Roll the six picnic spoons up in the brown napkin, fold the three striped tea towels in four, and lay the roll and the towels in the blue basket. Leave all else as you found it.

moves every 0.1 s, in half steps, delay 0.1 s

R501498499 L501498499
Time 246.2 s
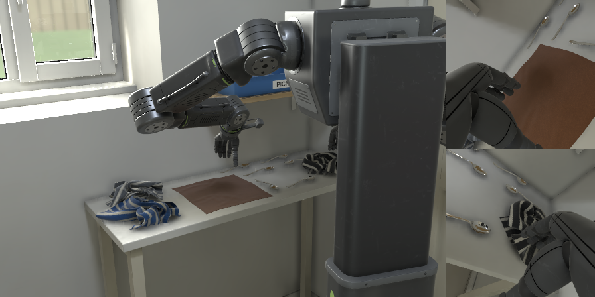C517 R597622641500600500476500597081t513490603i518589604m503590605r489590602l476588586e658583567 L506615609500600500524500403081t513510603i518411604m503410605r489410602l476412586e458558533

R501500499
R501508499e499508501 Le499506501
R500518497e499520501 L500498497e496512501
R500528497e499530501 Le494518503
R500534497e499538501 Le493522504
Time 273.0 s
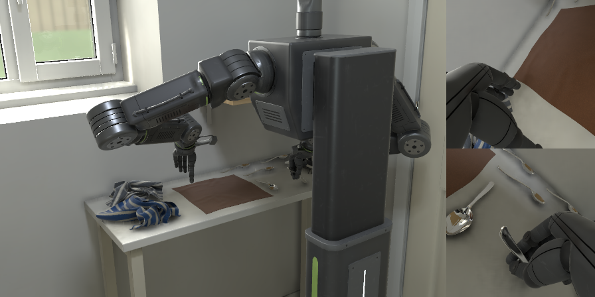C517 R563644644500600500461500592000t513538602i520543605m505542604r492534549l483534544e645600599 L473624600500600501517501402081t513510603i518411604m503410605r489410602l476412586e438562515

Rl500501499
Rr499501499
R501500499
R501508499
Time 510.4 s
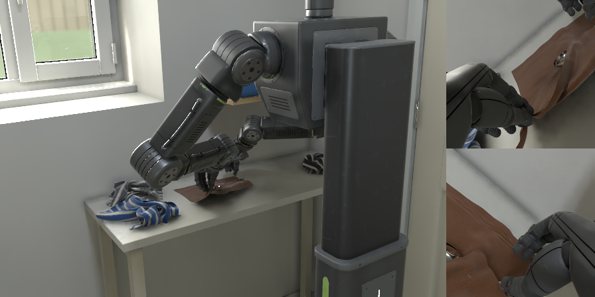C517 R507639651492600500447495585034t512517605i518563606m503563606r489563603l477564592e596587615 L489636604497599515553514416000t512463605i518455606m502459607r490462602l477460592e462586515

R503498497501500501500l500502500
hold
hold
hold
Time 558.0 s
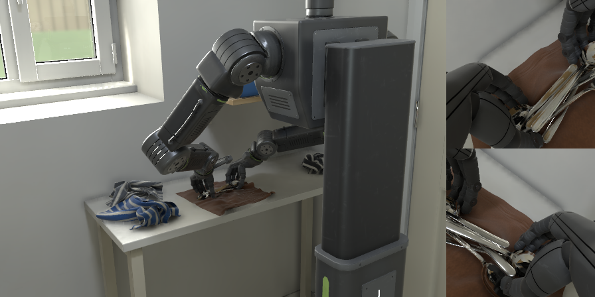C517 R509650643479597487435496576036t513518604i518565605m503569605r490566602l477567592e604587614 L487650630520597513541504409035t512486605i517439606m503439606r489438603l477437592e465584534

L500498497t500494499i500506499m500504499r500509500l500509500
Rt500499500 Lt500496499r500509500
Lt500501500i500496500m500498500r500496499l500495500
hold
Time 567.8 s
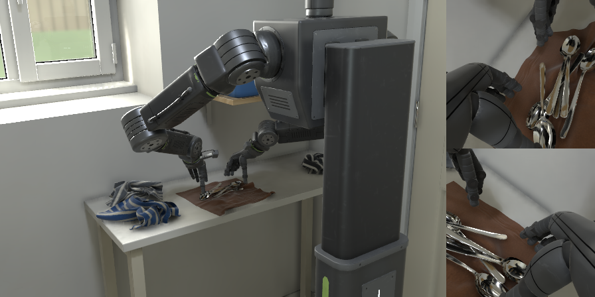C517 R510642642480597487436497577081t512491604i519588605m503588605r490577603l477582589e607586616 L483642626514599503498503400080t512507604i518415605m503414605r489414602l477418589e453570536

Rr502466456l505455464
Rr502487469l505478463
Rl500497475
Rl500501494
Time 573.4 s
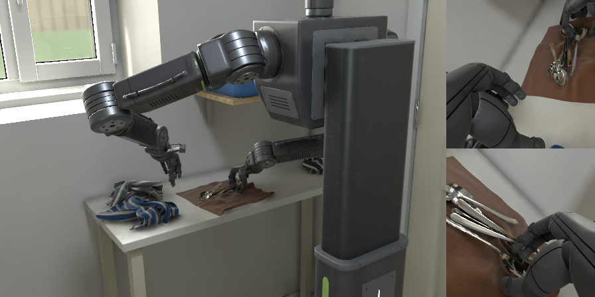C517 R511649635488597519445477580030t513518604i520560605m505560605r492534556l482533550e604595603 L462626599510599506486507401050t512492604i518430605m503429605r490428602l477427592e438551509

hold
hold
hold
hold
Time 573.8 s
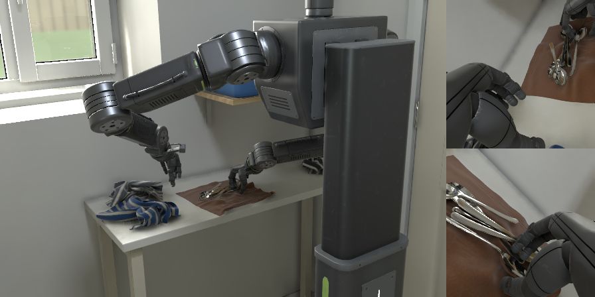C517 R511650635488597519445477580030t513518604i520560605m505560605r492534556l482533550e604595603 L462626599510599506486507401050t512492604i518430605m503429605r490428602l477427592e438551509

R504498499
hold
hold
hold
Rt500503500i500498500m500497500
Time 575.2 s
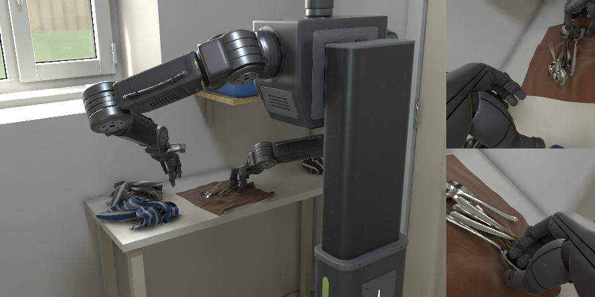C517 R511650635488597519445477580010t513527604i520551605m505549605r492534556l482533550e604595603 L462626599510599506486507401050t512492604i518430605m503429605r490428602l477427592e438551509

Rt500504500i500495500m500495500
Rt500504500i500495500m500496500
Rt499500500i500495500m500500499
Rt500505498i499499499m500497498
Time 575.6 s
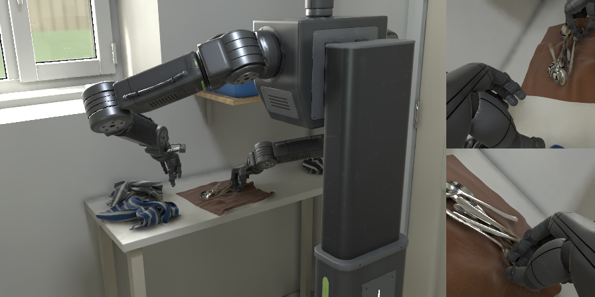C517 R511650635488597519445477580002t513530605i520546605m505544606r492534556l482533550e604595603 L462626599510599506486507401050t512492604i518430605m503429605r490428602l477427592e438551509

Rt501512496i499496498m500495497r500500498l500500498
Rt502517493i499496497m499493496
Rt502515494i499495497r500500497
Rt501515494i498494497m499492496l501500498
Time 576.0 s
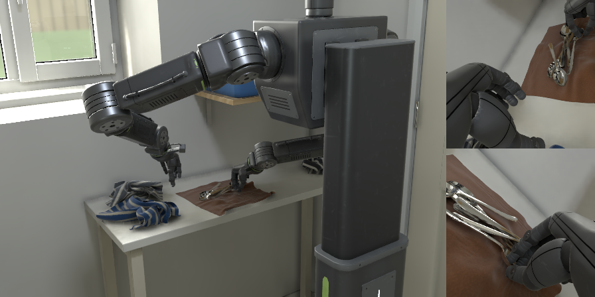C517 R511650635488597519445477580000t513532604i520544605m505543605r492534554l482533548e604595603 L462626599510599506486507401050t512492604i518430605m503429605r490428602l477427592e438551509

Rr500500498
Ri499493498r500500498l501500498
Rr500500498l500500498
R501502499t501515494i499493497m500492496r500500498l500500498
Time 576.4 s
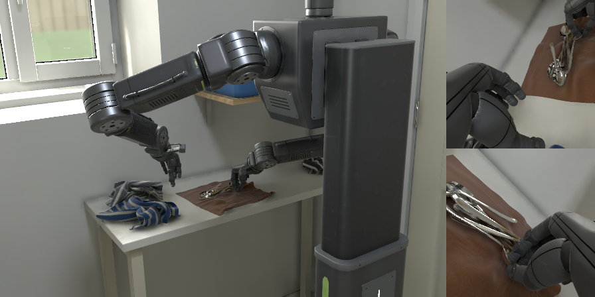C517 R511650635488597519445477580000t513532604i520544605m504543605r492534551l483533546e604595603 L462626599510599506486507401050t512492604i518430605m503429605r490428602l477427592e438551510

Rt501516494r500500498
Rr499500498l500501499
hold
hold
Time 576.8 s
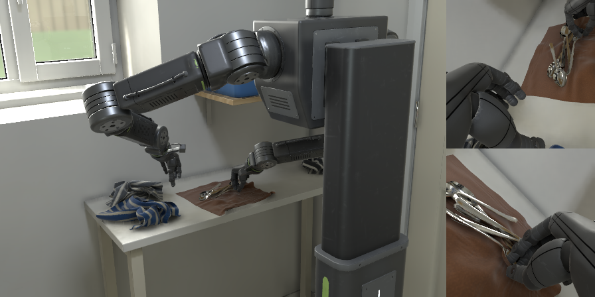C517 R511650635488597519445477580000t513532604i520544605m505543605r492533549l483533544e604595603 L462626599510599506486507401050t512492604i518430605m503429605r490428602l477427592e438551510

Rr500501499l500501499
hold
hold
hold
hold
Rt502517493r500501499
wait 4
R503498500
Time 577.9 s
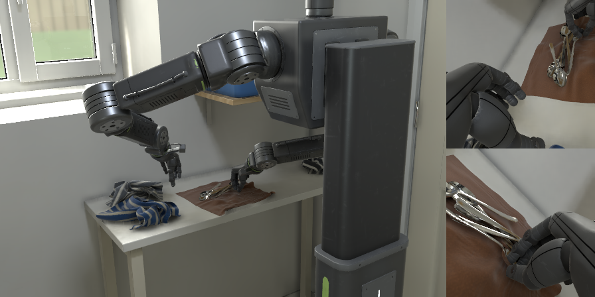C517 R511650635488597519445477580000t513532604i520544605m505543605r492535547l482535543e604595603 L462626599510599506486507401050t512492604i518430605m503429605r490428602l477427592e438551510

R503496500
R504494499
R503490497
R503486497
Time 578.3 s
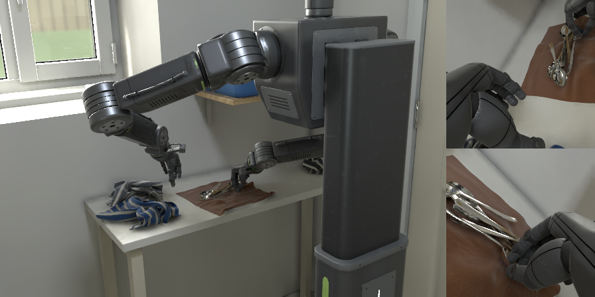C517 R511649635488597519445477580000t513533604i520544605m505543605r492535547l482535543e604595603 L462626599510599506486507401050t512492604i518430605m503429605r490428602l477427592e438551510

R503482497
R503478497
R503476497
R501474499
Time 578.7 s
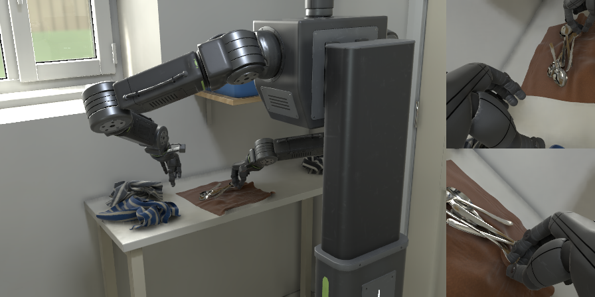C517 R512646635488597519445477580000t513533604i520544605m505543605r492535547l482535543e605594603 L462626599510599506486507401050t512492604i518430605m503429605r490428602l477427592e438551509

R501476499
R501482499
hold
hold
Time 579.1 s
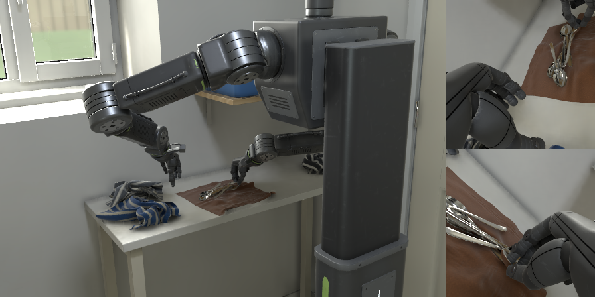C517 R512643634488597519445477580000t513533604i520544605m505543605r492535547l482535543e605594604 L462626599510599506486507401050t512492604i518430605m503429605r490428602l477427592e438551509

hold
R502496514501492501500
R502494528501484504500
R503496538501476504500
R503498541501476504500
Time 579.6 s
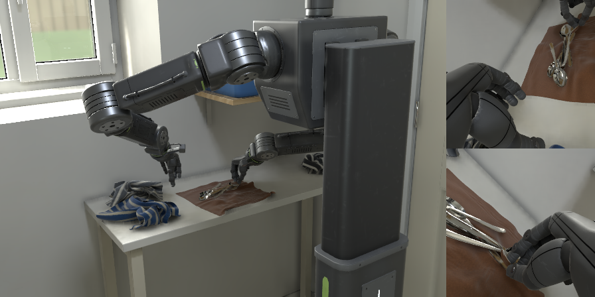C517 R511642636486597519442476578000t513533604i520544605m505543605r492535547l482535543e606593606 L462626599510599506486507401050t512492604i518430605m503429605r490428602l477427592e438551509

R502506540503480503500t501516493m499491495r500501499
R500510535501488501500
R499508523
hold
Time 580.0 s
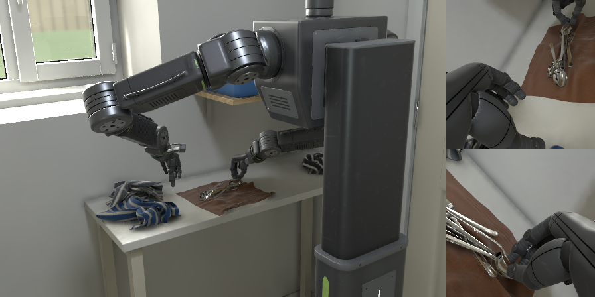C517 R511643643482597518434475570000t513533604i520544605m503543605r492536547l482535543e608590610 L462626600510599506486507401050t512492604i518430605m503429605r490428602l477427592e438551509

hold
hold
R503502497501500501500
R503506497
R503506497
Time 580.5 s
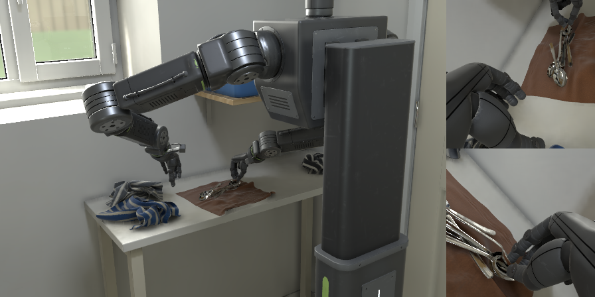C517 R511644645482597518433475570000t513533604i520544605m503543605r492536547l482535543e608589611 L462626599510599506486507401050t512492604i518430605m503429605r490428602l477427592e438551509

R502506496
hold
Rt500516494m501491495
hold
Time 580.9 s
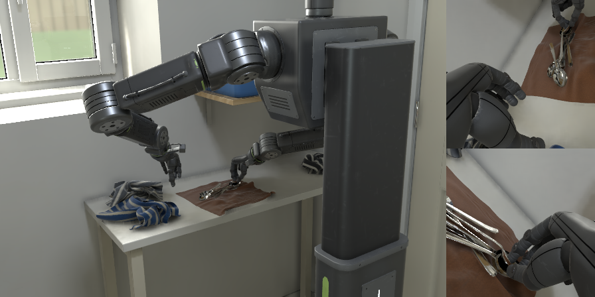C517 R511645644482597518433474570000t513533604i520544605m503543605r492536547l482535543e608590610 L462626599510599506486507401050t512492604i518430605m503429605r490428602l477427592e438551509

hold
Rt501508497i499496499m502495497
Rt501500500i501500500m500501500
Rt501499500i500501500
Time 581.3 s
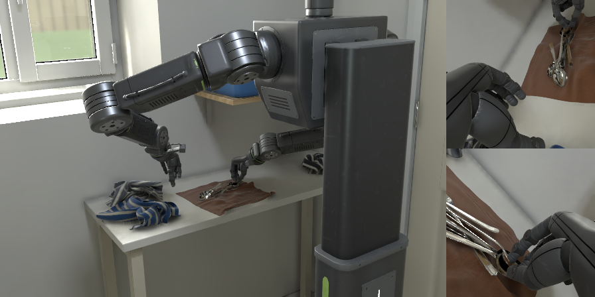C517 R511645644482597518433474570000t512532604i520545605m502542604r492536547l482535543e608590610 L462626599510599506486507401050t512492604i518430605m503429605r490428602l477427592e438551509

Ri500502499m499502500
Rt500499500i500502500m500502500
Rt500498499i500503500m500503500
Rt500491500i500509501m500510501r500499503l500500502
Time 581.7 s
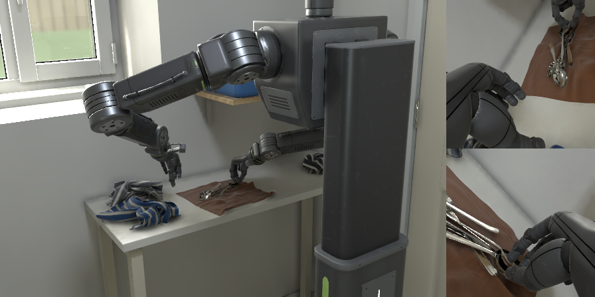C517 R511645644482597518433474570003t513530604i520547604m502545605r492536547l482535543e608590610 L462626599510599506486507401050t512492604i518430605m503429605r490428602l477427592e438551509

Rt500490500i500511500m501512500l500499503
Rt500493500i500509500m501510500r500498506l501498503
Rt500497500m502505500r500500504l500499504
Rm502502500r500500502
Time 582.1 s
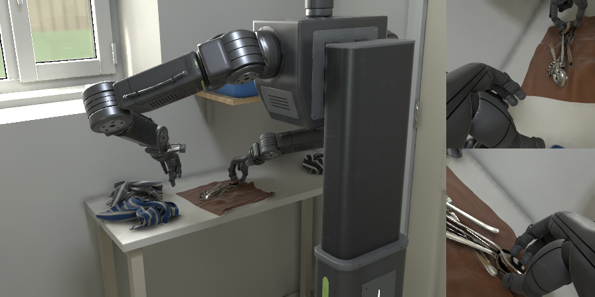C517 R511645644482597518433474570023t513521604i520557605m503556605r492534550l482533546e608590610 L462626599510599506486507401050t512492604i518430605m503429605r490428602l477427592e438551509

Rm502501500r500500502l500500503
hold
hold
Rr500500502
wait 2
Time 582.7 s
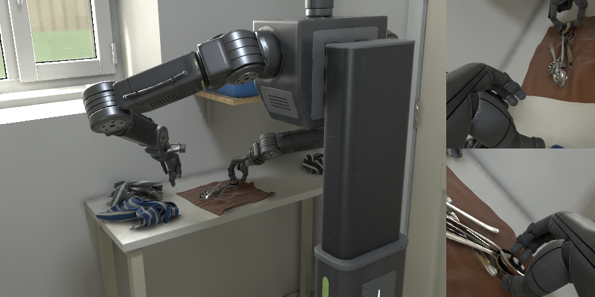C517 R511645644482597518433474570026t513520604i520558605m505558605r492534555l482533550e608590610 L462626599510599506486507401050t512492604i518430605m503429605r490428602l477427592e438551509

Li500499500
Lt500504501i500494501m500497501r500506499l500502500
Lt500511501i501489501m501491501r500520492l502516500
Lt501512500i502484499m501485500r501535473l504532489
Lt500513498i502490499m502485499r502530460l505538468
Lt500509498i501493498r502516467l503523460
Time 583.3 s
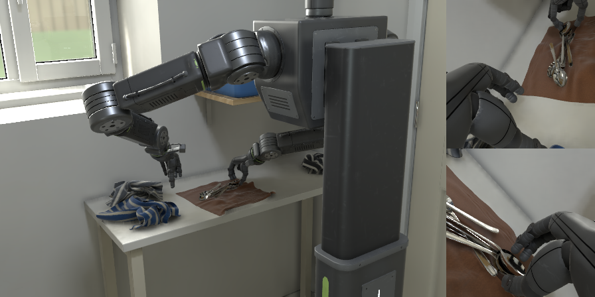C517 R511645644482597518433474570026t513520604i520558605m505558605r492534555l482533550e608590610 L462626599510599506486507401070t513502605i519418606m504421606r490451592l479445591e438551509

Lm501495499r501504483l501507473
Lm500498500l500500490
Lr500500495l500499496
Ll500499497
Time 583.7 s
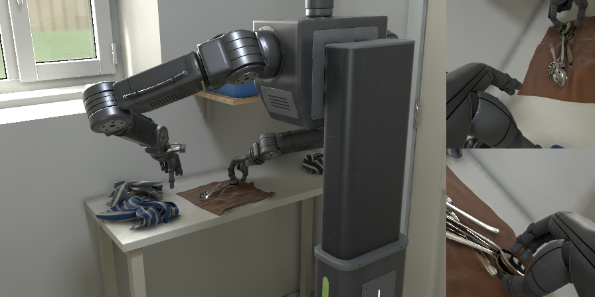C517 R511645644482597518433474570026t513520604i520558605m505558605r492534555l482533550e608590610 L462626599510599506486507401081t513510603i520413605m505411605r492467559l482468553e438551509

R503494500e501494510 L507500502500494503500t500498501i501500500m500503500
R506484500 L513502507501482504500
R507474502500500497500 L519504512503470506500t500496501i500503500m500505500
R507470502 L521506516505462506500i499500500m500501500
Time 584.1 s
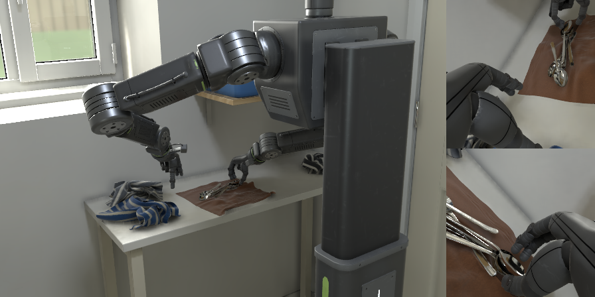C517 R511644644482597519433474570026t513520604i520558605m505558605r492534555l482533550e608589611 L463627600509599506489507401081t513509604i520414605m505412605r492467555l482467550e439552509

R510472505497502497500 L524506519507460507500t500493502i500502500m500503500r500500499l500500499
R513476507497504497500 L525510523508460506500t500497500i500500499m500504500r500499500l501500500
R515480513494506497500 L528512526507460504500t500498500i500500499m500505500e529556519
R518486516494508497500 L527514529507460504500t500499499i500498499m500505500r500500501
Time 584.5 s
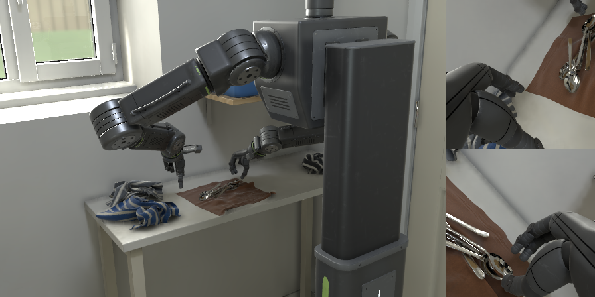C517 R513640645484597518433476571026t513520604i520558605m505558605r492534555l482533550e610588613 L466628603504599511512510401073t513503605i520419607m505416605r492466555l482467550e443562509

R522490518496510496500 L529516528507462504500t500497499i500503498m500505500
R524492516496510496500 L530516529508462503500t500496500i501504498m500505500
R524492516495508494500 L530516529508462503500t500495500m500505500
R524492516493508496500 L530516529508460503500t500494500i500500499m500504500
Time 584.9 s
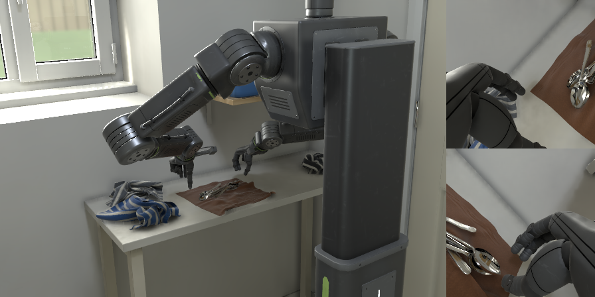C517 R516638648487598516437479575026t513520604i520558605m505558605r492534555l482533550e611586615 L471631609499599515534514407065t513501604i519424606m505423605r492466556l483467550e448571513

R524494519493508496500 L530518529507460504500i500505500m500505500
R523494522493510496500 L533522529507462504500t500495500m500504500
R523498525495510494500 L532528531507462504500t500495500i500505500m500505500
R523502530495510494500 L530534529506462503500i500501500m500501500
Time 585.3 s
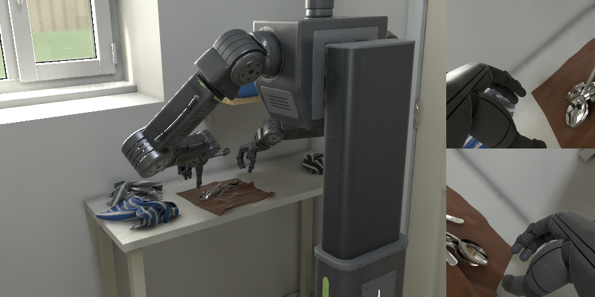C517 R520637651490599512440484579026t513520604i520558605m505558605r492534555l482533550e612585616 L475634614493598518555519418054t513495604i520428605m505428605r492466556l483467550e458581520

R524508535492510494500 L530540529504460504500t500492500i500503500m500504500r500500498l500500499e569540553
R524510537492512494500 L530544529503460503500t500496500i500504500r500500499l499500500
R522508532492510494500 L526538522503468503500t500496500i500503500
R512504519 L517522512t500501500r500500501
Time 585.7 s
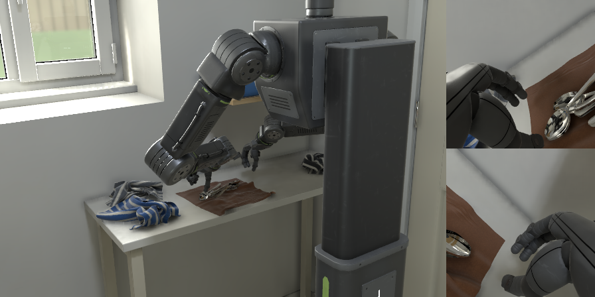C517 R524638657495600508445490583026t513520604i520558605m505558605r492534555l482533550e612583618 L480641620487597519572522434043t513488604i520432605m505432605r492466555l482467550e469589528

Lt500501500l501500500
L501500499500498500500l501500500
hold
hold
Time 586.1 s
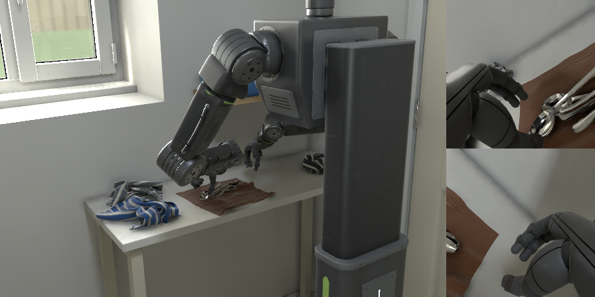C517 R525639660496600506447493584026t513520604i520558605m505558605r492534555l482533550e612583619 L482644621485597518577523440043t513488604i520433605m505433605r492466556l482467550e474591532

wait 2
L499498499
hold
R500500497
hold
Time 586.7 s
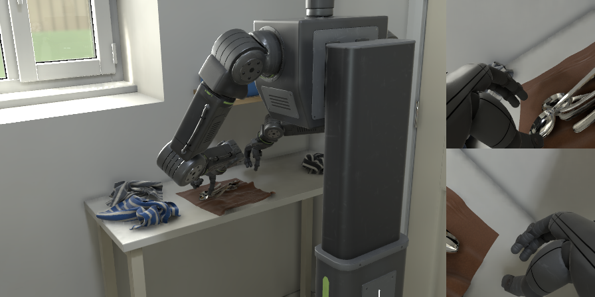C517 R525639660496600506447493584026t513520604i520558605m505558605r492534555l482533550e612583619 L482644622485597518577523440043t513488604i520433605m505433605r492466556l482467550e474591532

hold
R500498497
L500500497t500499500
L501504499i500501500
L503510500499498501500i500501500
L504514502t500495500i500503500m500503500r500500499
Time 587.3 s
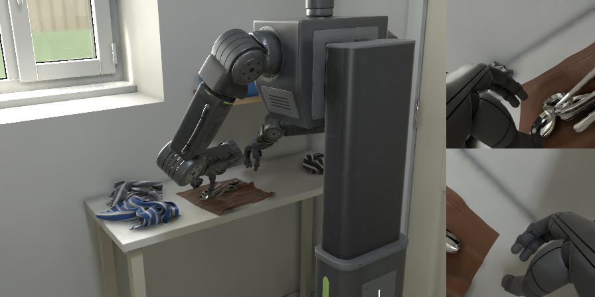C517 R525639660496600506447493584026t513520604i520558605m505558605r492534555l482533550e612583619 L482644622485597518577523440042t513488604i520433605m505433605r492466556l482467550e474591532

L504516502499498501500t499500500i500501500m500501500r499500500
L504516502t500495500i500503500m500503500r500500499
L503514500t500499500i500501500m500501500r500500501
L501516499t501500500
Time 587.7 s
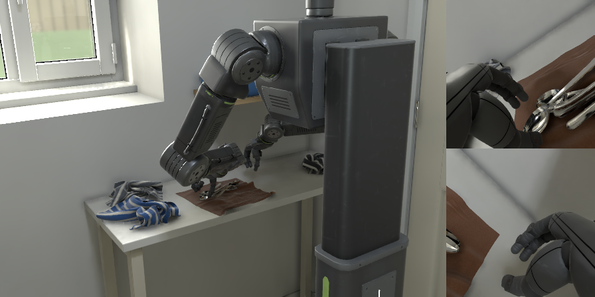C517 R525639660496600506447493584026t513520604i520558605m505558605r492534555l482533550e612583619 L482647622484597517577523441038t513486604i520435605m505435605r491466555l482467550e476592533

L501514499t500501500
L501510499t500501500
hold
Lr500500499
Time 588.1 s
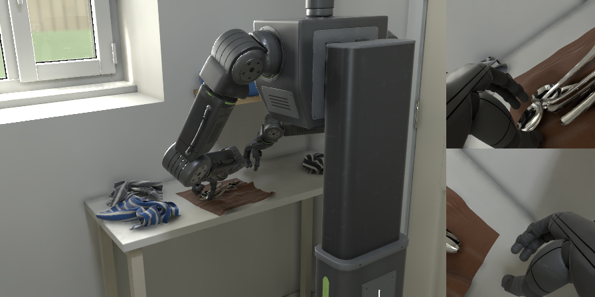C517 R525639659496600506447493584026t513520604i520558605m505558605r492534555l482533550e612583619 L483650622484597517577523441036t513485605i520436605m505436605r492466556l482467550e477592533

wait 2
Lt500499500m500501500
Lt500494499i500503499m500503499l500500499
L500500497t500498500i500502500m500502500l500501500
Lt500497500i500502500m500502500l500501500
Lt500491499i500504500m500505499r500499498l500500499
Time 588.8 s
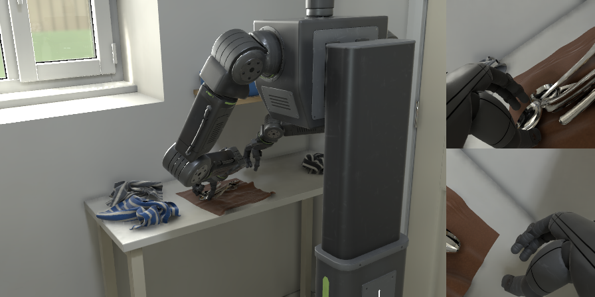C517 R525639660496600506447493584026t513520604i520558605m505558605r492534555l482533550e612583619 L483650622484597517577523441031t513482604i520438605m505438605r492467555l482467550e478592533

Lt500499500i500501500m500501500r500499500l500499500
Lt500495499i500503499m500503499r500500499l500499499
Lt500495499i500503500m500503500r500500499l500500499
Lt500494499i500504500r500500498l500500498
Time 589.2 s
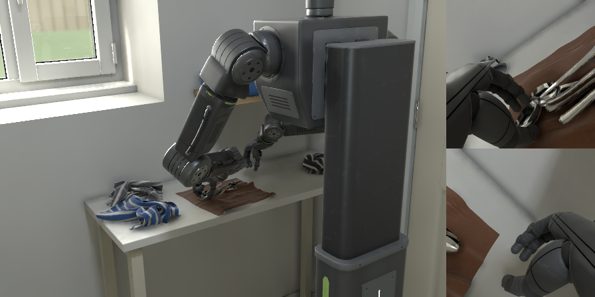C517 R525639659496600506447493584026t513520604i520558605m505558605r492534555l482533550e612583619 L483650622484597517577523441025t513478604i520440605m505441605r492466554l482467549e478592533

Lt501495499m500503500r500500498
Lt501494499i499505499m500504499r500500498l501500498
L500500500t501493498i499506499m500504499r500500498
Lt501492498m500504499r500500498l501499498
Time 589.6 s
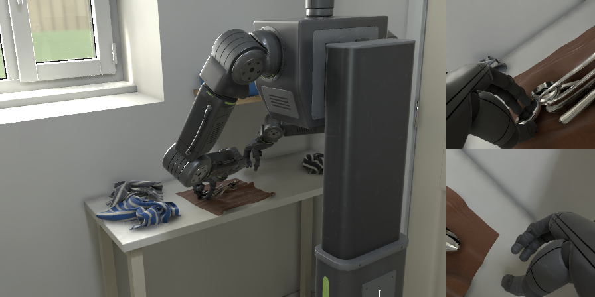C517 R525639660496600506447493584026t513520604i520558605m505558605r492534555l482533550e612583619 L483650622484597517577523441017t513473603i520442605m505445604r492466552l482467547e478592533

Lt501492498i500505499m500504499r500499498
L500500497t500493498i500504499m500504499l500499498
Lt499506503i501501501m500501502r500500505l500501505
Lt499506504m500501503
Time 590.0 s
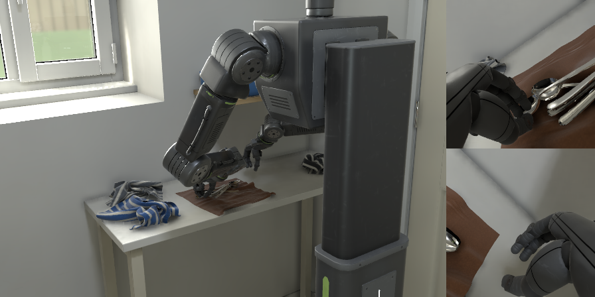C517 R525639660496600506447493584026t513520604i520558605m505558605r492534555l482533550e612583619 L483650622484597517577523441001t514464601i519450604m505450603r492465550l482466545e478592534

Lt499505503i501501501m500501502l500501504
Lt500498501i500504500m500504500
Lt500495500i500504500m500506499
Li500504500m500505500
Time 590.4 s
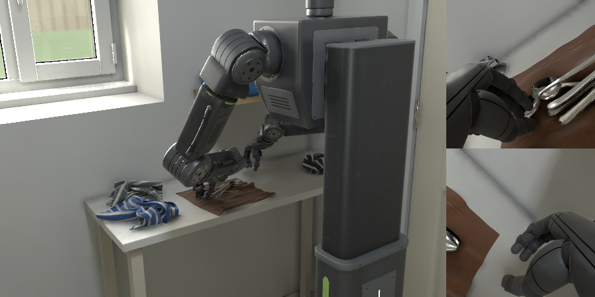C517 R525639660496600506447493584026t513520604i520558605m505558605r492534555l482533550e612583619 L483650622484597517577523441005t513469604i520451605m505452605r492466555l482467550e478592533

Lt500495500i500504500m500505500
Lt500495500i500505500m500505500
Lt500495500i500505500m500505500
Lt500493498i499503499m500503498
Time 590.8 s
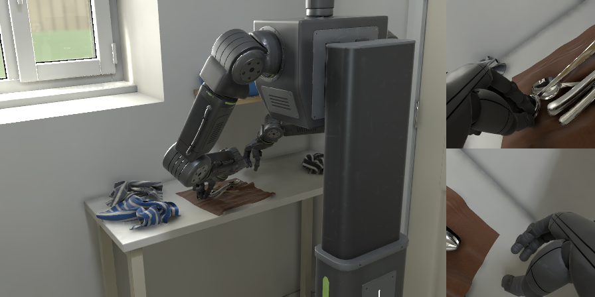C517 R525639660496600506447493584026t513520604i520558605m505558605r492534555l482533550e612583619 L483650622484597517577523441000t513465605i520456605m505457606r492466555l482467550e478592533

Lt500495498m500502498r500500499l500500499
Lt500499499m500500499
Lt500497499r500501500
Lt500495498i500501499m500502499
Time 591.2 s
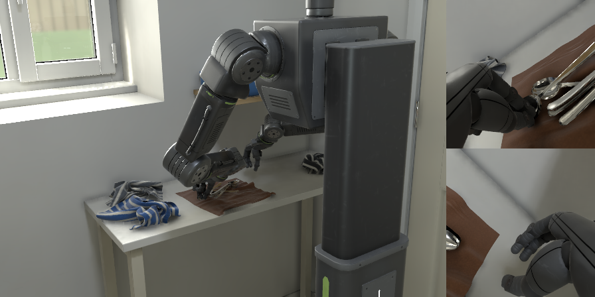C517 R525639660496600506447493584026t513520604i520558605m505558605r492534555l482533550e612583619 L483650622484597517577523441000t513465605i519459605m505458605r492466555l482467549e478592533

Lt501493498
hold
Lt501493498i500501500r500499499
hold
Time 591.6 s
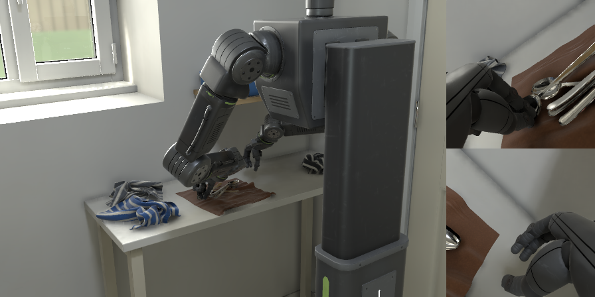C517 R525639660496600506447493584026t513520604i520558605m505558605r492534555l482533550e612583619 L483650622484597517577523441000t512465605i520460605m506458605r492467555l482467549e478592533

hold
L500492500499500499500
L500486503497498497500
L495486510495498491500t500501499i501494501m500496500
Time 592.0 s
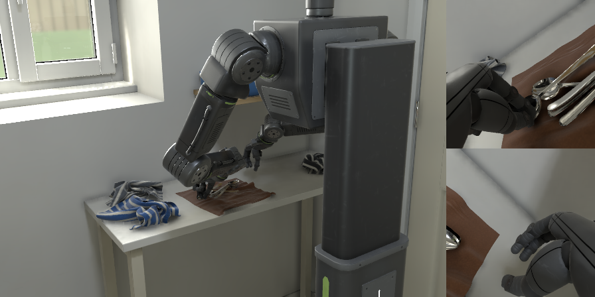C517 R525639660496600506447493584026t513520604i520558605m505558605r492534555l482533550e612583619 L482650622485597516578522441000t513464605i520459605m506458605r492466554l482467549e478592533

L494490514496496487500t500513500i502486501m501486500r500500501l500500501
L494494511t500520500i501480500m500480500
Lt500519500i500482500m499482500
L500498500499500499500i499488499
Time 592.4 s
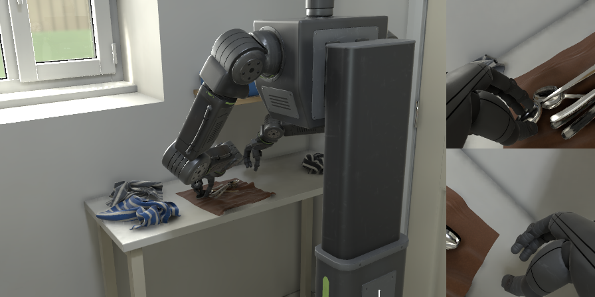C517 R525639660496600506447493584026t513520604i520558605m505558605r492534555l482533550e612583619 L482648624490599514580516442022t513478605i521444606m506442605r492466555l482467550e477591535

hold
Li499498499m500499500
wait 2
L500502497
L500508497
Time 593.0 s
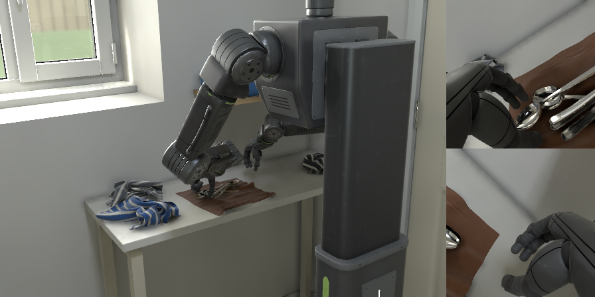C517 R525639660496600506447493584026t513520604i520558605m505558605r492534555l482533550e612583619 L482648624490599513580516442038t513486605i520436605m505436605r492466555l482467550e477591536

L500512497
L500512497
hold
hold
